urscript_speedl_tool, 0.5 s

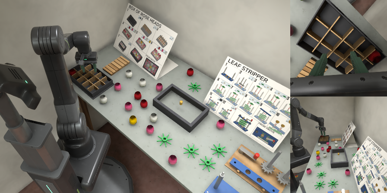R -317 1048 1072, 0 100 5, -100 0 -1, 54. Base. Camera 1151, 0 77 64, 100 0 0

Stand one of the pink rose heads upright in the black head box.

speedl(in_tool([0.101, -0.248, 0.001, 0.00, 0.06, 0.00]), a=5)
rq_move(129)
set_base([0.000, 0.000, 0.000])
